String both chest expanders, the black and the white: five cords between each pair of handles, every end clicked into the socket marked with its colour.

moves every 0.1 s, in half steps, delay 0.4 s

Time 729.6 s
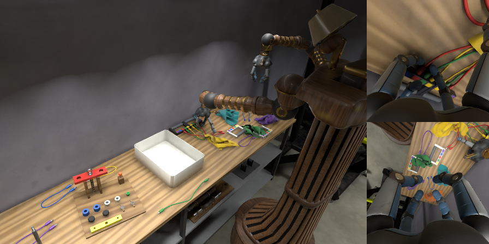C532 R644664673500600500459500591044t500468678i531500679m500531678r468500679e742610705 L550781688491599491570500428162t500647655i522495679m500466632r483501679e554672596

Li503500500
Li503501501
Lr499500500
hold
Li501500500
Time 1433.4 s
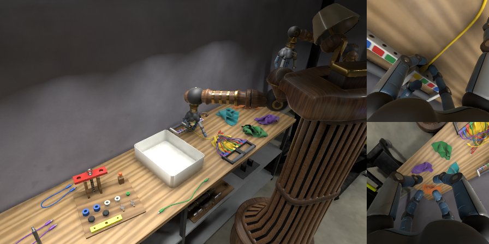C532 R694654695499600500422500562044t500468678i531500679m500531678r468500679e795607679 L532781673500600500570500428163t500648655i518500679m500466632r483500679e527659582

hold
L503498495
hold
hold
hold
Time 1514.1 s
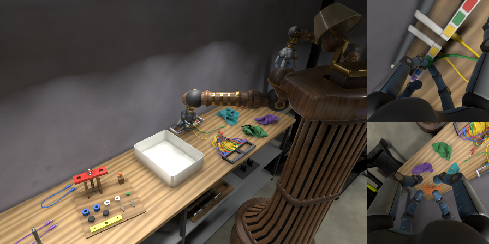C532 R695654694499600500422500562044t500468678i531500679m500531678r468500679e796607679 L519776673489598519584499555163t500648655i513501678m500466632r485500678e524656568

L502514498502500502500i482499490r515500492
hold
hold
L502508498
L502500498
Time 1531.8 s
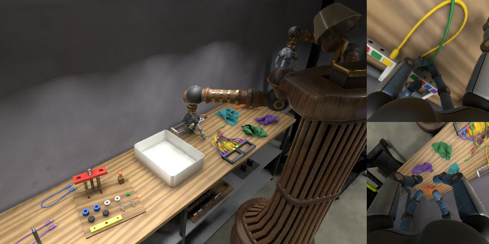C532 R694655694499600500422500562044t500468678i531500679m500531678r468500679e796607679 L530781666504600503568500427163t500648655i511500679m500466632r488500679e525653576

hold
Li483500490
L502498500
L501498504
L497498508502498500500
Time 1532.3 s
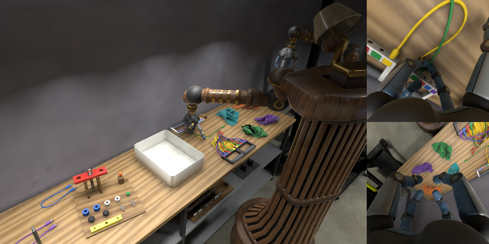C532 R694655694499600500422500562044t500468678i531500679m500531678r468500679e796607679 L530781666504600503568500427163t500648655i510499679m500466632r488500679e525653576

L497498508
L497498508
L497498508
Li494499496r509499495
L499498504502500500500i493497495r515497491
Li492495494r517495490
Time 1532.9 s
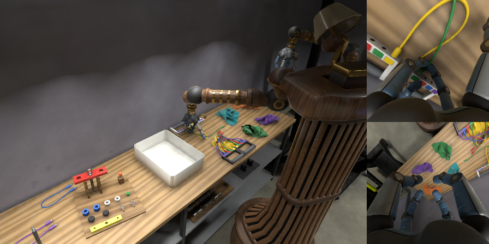C532 R694655694499600500422500562044t500468678i531500679m500531678r468500679e796607679 L529781668504600504569500427163t500648655i510500679m500466632r488500679e526654576

Li489493493r517492490
Li484491490r517490490
Li484496490r517495490
Li483497490r517497490
hold
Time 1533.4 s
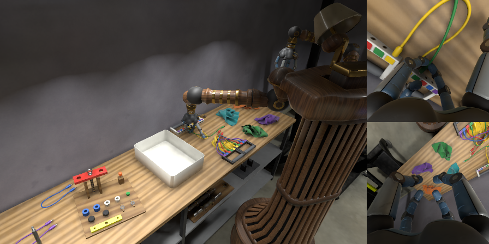C532 R694655694499600500422500562044t500468678i531500679m500531678r468500679e796607679 L529782668505600504569500427163t500648655i511502678m500466632r489502679e526655577

hold
Li484496490
hold
hold
hold
hold
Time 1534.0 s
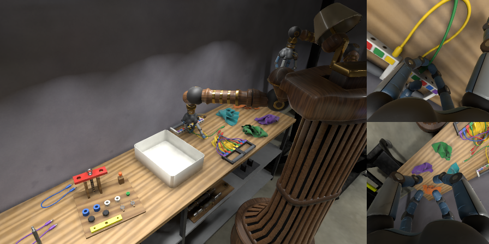C532 R694655694499600500422500562044t500468678i531500679m500531678r468500679e796607679 L529782668505600504569500427163t500648655i511502679m500466632r489502679e526655577

hold
L495496505
L491496507
L490496512
L488496516
L486496516
L486498514
L488498512
L490496512e503498518
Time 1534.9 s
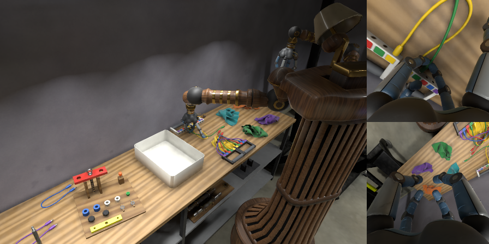C532 R695654694499600500422500562044t500468678i531500679m500531678r468500679e796607679 L528782669505600504569499427163t500648655i511505678m500466632r489506679e526656577

hold
hold
L491496509502498502500
hold
hold
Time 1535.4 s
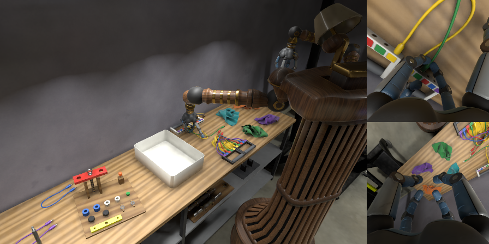C532 R695655694499600500422500562044t500468678i531500679m500531678r468500679e796607679 L527782670505600503569499427163t500648655i511509678m500466632r489509678e526656579

L487498510
L485498510
L486498514
L486498516
L484498516
L484498515
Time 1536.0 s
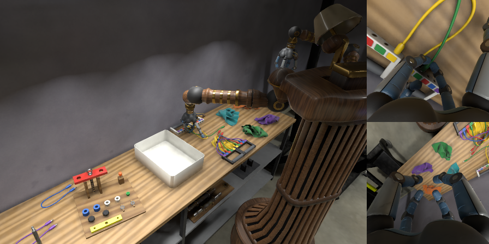C532 R695654694499600500422500562044t500468678i531500679m500531678r468500679e795608679 L527782670505600503569499428163t500648655i511509678m500466632r489510678e526656579

hold
hold
hold
L484498513
L484498515
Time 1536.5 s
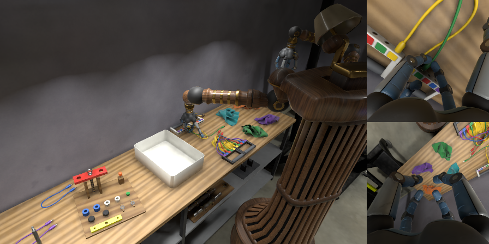C532 R695654694499600500422500562044t500468678i531500679m500531678r468500679e795608679 L526782671506600503569498428163t500648655i511512678m500466632r489513678e527657580

L484498516
L488500516
L488500514
L486500514
hold
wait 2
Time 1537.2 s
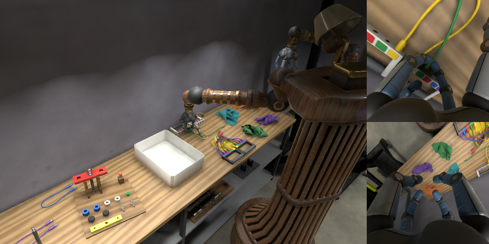C532 R695654694499600500422500562044t500468678i531500679m500531678r468500679e795608679 L525782672506600503569498428163t500648655i511513678m500466632r489513678e527657580

L497498505
L505498495
L510496488502498502500
L512496488502496502500
L509496493
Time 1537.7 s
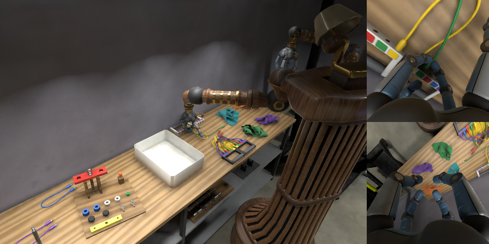C532 R695654694499600500422500562044t500468678i531500679m500531678r468500679e795608679 L525782672506600503569498427163t500648655i511513678m500466632r489513678e527657581

L506496497
Li483498489r517499490
hold
Li504500500r494500500
Li506500500r492500501
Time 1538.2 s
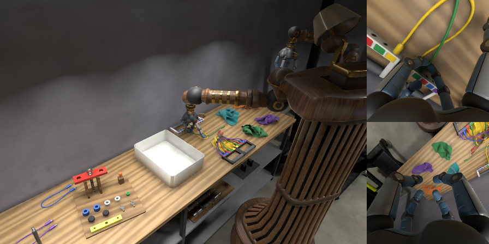C532 R694655694499600500422500562044t500468678i531500679m500531678r468500679e795607679 L527781669505600504570500429163t500648655i511500679m500466632r489500679e526656577

Li508499501
Li509498502r493499501
Li507497503r499500500
Li503497503r502500499
Li495496500
Li492496499
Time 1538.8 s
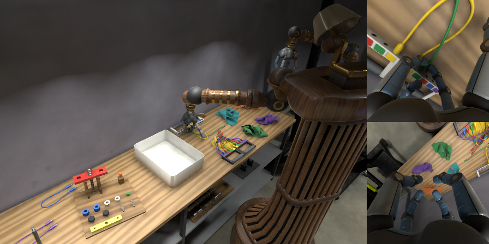C532 R694655694499600500422500562044t500468678i531500679m500531678r468500679e796607678 L527781669505600504570500429163t500648655i515501678m500466632r483500679e526655577

Li492495499
Li492497498r501500500
Li494498498
Li497500497
Li505501500
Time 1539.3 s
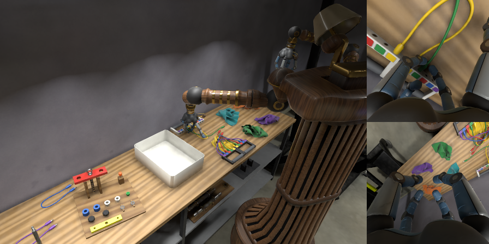C532 R694655694499600500422500562044t500468678i531500679m500531678r468500679e796607678 L527781669505600504570500429163t500648655i515499679m500466632r483500678e526655577

Li508502501r501500500
Li508502501
L505498495i510502502
L509498493i508501502e501496510
L511498492i505499503e501494508
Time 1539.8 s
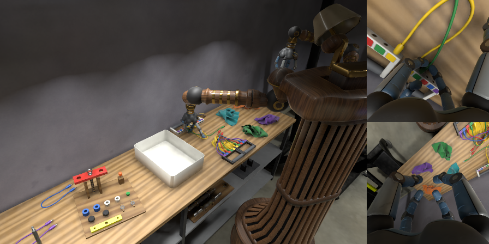C532 R694655694499600500422500562044t500468678i531500679m500531678r468500679e796607678 L527781669505600504570500429163t500648655i510499678m500466632r484500679e526655577

L511496492i498498501e501498504
Li495499500r499500500e502504500
Li495500499
L502498498
Lr499500500
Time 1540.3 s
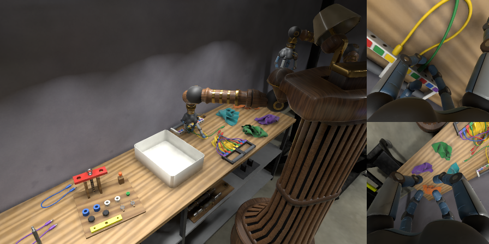C532 R694655694499600500422500562044t500468678i531500679m500531678r468500679e796607678 L528781668505600504570500429163t500648655i520501679m500466632r484500679e525654577

L502498498
hold
hold
hold
L502486498
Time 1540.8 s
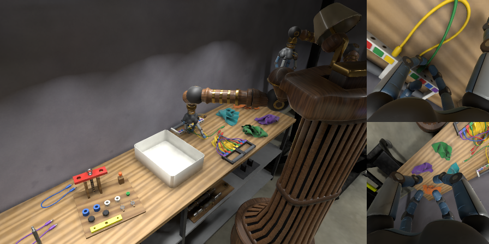C532 R694655694499600500422500562044t500468678i531500679m500531678r468500679e796607679 L529781667505600504570500429163t500648655i516500680m500466632r483500679e525654576

L506474499500502500500
L519460505500512502500
L536450513500524502500
L567458527498544502500e508474541
Re494506503 L592476535498562502500e517484562
L603484539496568503500e523492571
L601486540498568502500e524498569
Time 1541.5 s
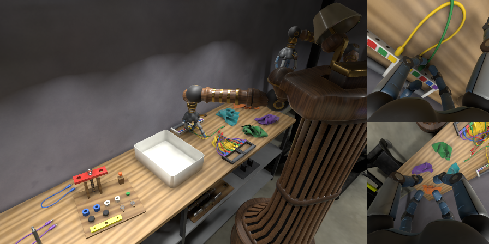C532 R694655694499600500422500562044t500468678i531500679m500531678r468500679e796607679 L530777668504600504567500426163t500648655i515500679m500466632r483500679e525651575

L603496539498570502500e529508573
L601496540500570502500e533506576
L603496537500568502500e538506577
L605498537500568502500e539512573
L605498539500568502500e543514572
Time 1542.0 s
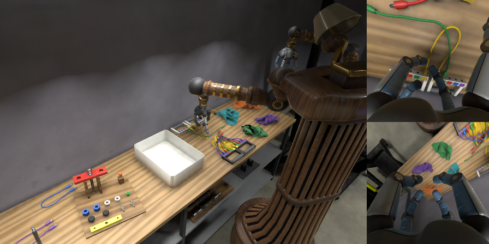C532 R695655694499600500422500562044t500468678i531500679m500531678r468500679e796607679 L554770677503600501518500402163t500648655i515500679m500466632r483500679e529646589

L601498538500568502500e547510574
L588500533502560502500e546508566
L575500525502550502500e540510553
L551498517502534500500e530508538
L532498509502520500500
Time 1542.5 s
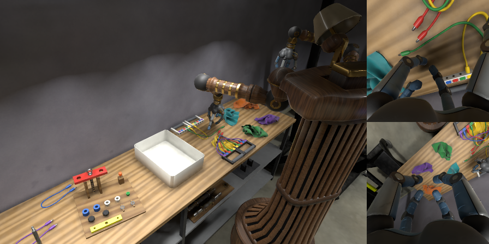C532 R695655694499600500422500562044t500468678i531500679m500531678r468500679e796607679 L582769688501600499452500412163t500648655i515500679m500466632r483500679e539647608

hold
L504498499500502500500
hold
hold
L500498498
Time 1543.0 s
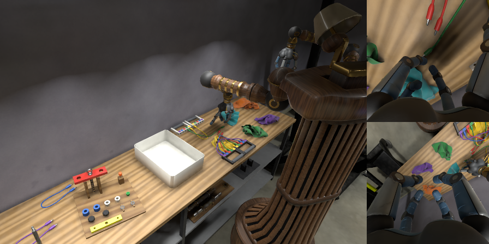C532 R695655694499600500422500562044t500468678i531500679m500531678r468500679e796607679 L599770695500600500420500440163t500648655i515500679m500466632r483500679e547647620

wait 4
L499500496
hold
L500498498
hold
hold
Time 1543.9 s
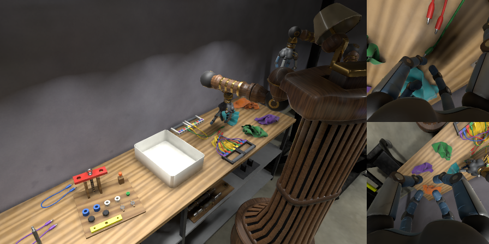C532 R695655694499600500422500562044t500468678i531500679m500531678r468500679e796607678 L600770695500600500420500440163t500648655i515500679m500466632r483500679e548647621

Li504500500r497500500
hold
Li504500500
hold
hold
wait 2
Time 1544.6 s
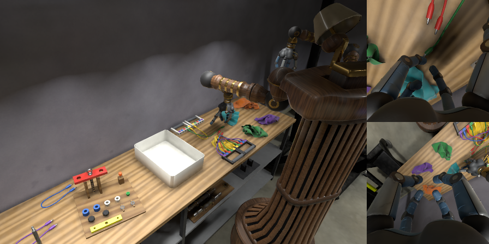C532 R695655694499600500422500562044t500468678i531500679m500531678r468500679e796607679 L599770695500600500420500440163t500648655i518500679m500466632r481500679e548647621

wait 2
L497508492
L494520485500498500500
L491530477502494500500
L488536475502494500500
L491538479500496500500e499524496
L496534486e504524501
L499522494e507516507
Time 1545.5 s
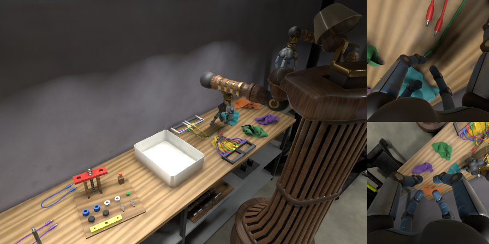C532 R695655694499600500422500562044t500468678i531500679m500531678r468500679e796607679 L599772694500600500420499440163t500648655i519500679m500466632r480500679e547649620

L500512498e505514503
L502504500e505510503
Li501500500e505504505
Li502499500
L500502498i503499501
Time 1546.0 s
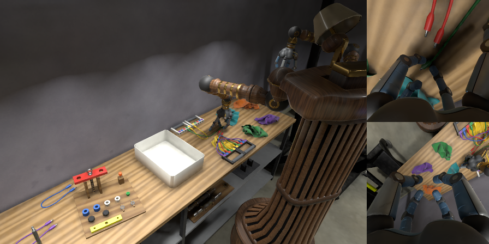C532 R695655694499600500422500562044t500468678i531500679m500531678r468500679e796607678 L597781690500600500422500437163t500648655i519500679m500466632r480500679e546654618

Lr500500501
Li503499502
Lr499501502
Li503499503r498501502
Lr496502502
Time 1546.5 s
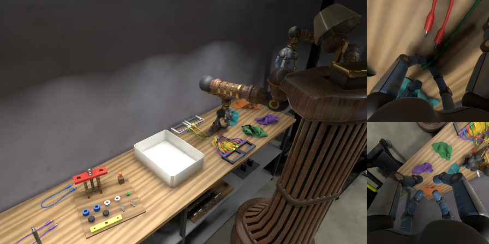C532 R695655694499600500422500562044t500468678i531500679m500531678r468500679e796607678 L597782690500600500422500437163t500648655i520500678m500466632r481500678e546654618

hold
Li501500500r499500499
L502500498500502500500i501500499r499500499
L502498498500508500500i502500499r499500498
L500496498500516500500i503500499r499500500
L500496498500522500500i501500500r500500501
L499498496500516500500i500500501
L502502498i499500501
L502502498
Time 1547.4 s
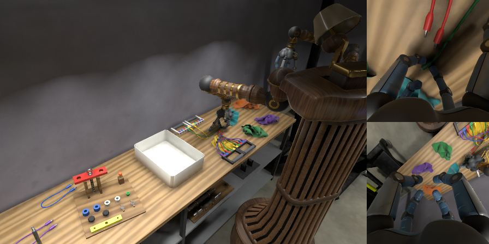C532 R695655694499600500422500562044t500468678i531500679m500531678r468500679e796607678 L597782690500600500420500440163t500648655i520500678m500466632r480500678e546654618

Li499500500
Li499500500r500499500
Li498500500r500498500
hold
Lr500498500
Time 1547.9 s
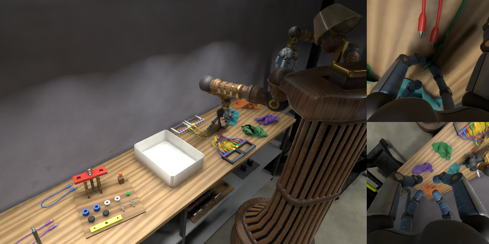C532 R695655694499600500422500562044t500468678i531500679m500531678r468500679e796607678 L597782690500600500414500449163t500648655i520500679m500466632r480501679e546654618

Li500500501
Li502500501
hold
Li503500500r500502500
Li495500500r508502499
Li486500493r513502495
Lr511501495
hold
Li491500495
hold
Li492500496r508500496
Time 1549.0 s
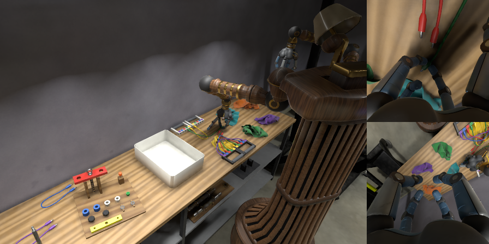C532 R695655694499600500422500562044t500468678i531500679m500531678r468500679e796607678 L597782690500600500414500448163t500648655i515500678m500466632r485500678e546654618

hold
hold
hold
L500492498
L500484498
L502480498
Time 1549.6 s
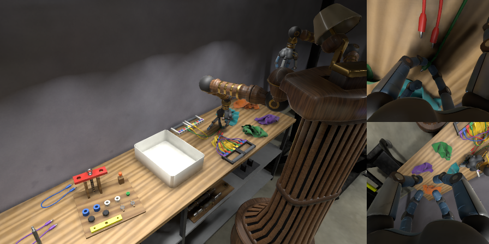C532 R695655694499600500422500562044t500468678i531500679m500531678r468500679e796607678 L597782690500600500414500448163t500648655i514500678m500466632r485500678e546654618

L502480498
hold
L500494500
hold
L500498498
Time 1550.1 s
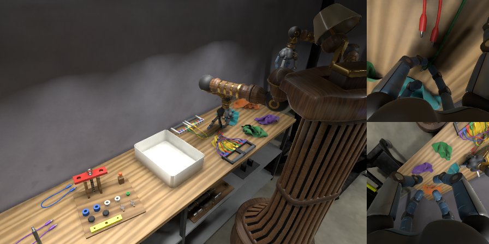C532 R695655694499600500422500562044t500468678i531500679m500531678r468500679e796607678 L597778690500600500414500448163t500648655i514500678m500466632r485500678e545652617

hold
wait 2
L496490503502496500500e503496504
L487482508502488500500e500488502
L472470516500480500500
L457460523500472500500
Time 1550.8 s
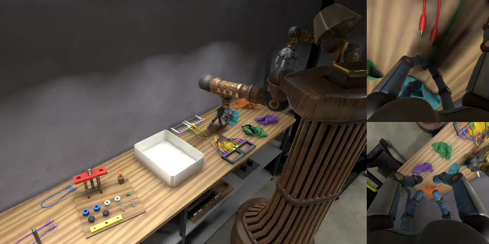C532 R695655694499600500422500562044t500468678i531500679m500531678r468500679e796607678 L596778690500600500414500448163t500648655i514500678m500466632r485500678e545652617

L443462523500472500500
L434472520500474500500
L428480519500476500500e492498489
L424486517500478500500e492500487
L426492517502480502500e495502491
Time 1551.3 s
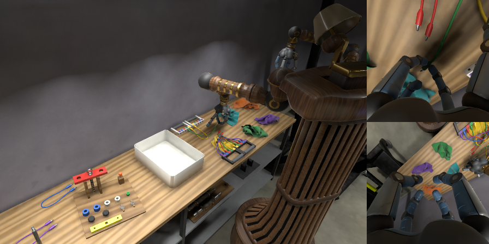C532 R695655694499600500422500562044t500468678i531500679m500531678r468500679e796607678 L589771694500600500425500434163t500648655i514500678m500466632r485500678e543647615

L430498516505482505500
L436506520508484513500
L444516520511486519500
L455522521513490520500
L462526520513492520500
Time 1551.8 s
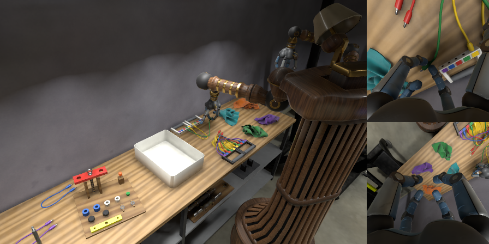C532 R695655694499600500422500562044t500468678i531500679m500531678r468500679e796607679 L570767699500600500439500420163t500648655i514500678m500466632r485500678e541647611

L479522511510496515500e513508518
L494516503
L500506500
L502500498500500502500
hold
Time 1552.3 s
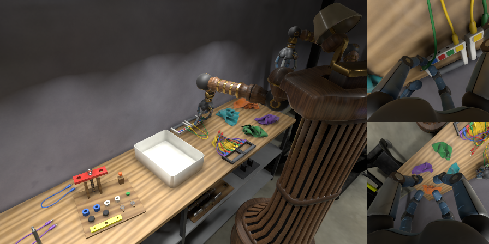C532 R695655694499600500422500562044t500468678i531500679m500531678r468500679e796607679 L554772705485598509450500414163t500648655i514500678m500466632r485500678e541648612

hold
L502498500
hold
hold
L502498498
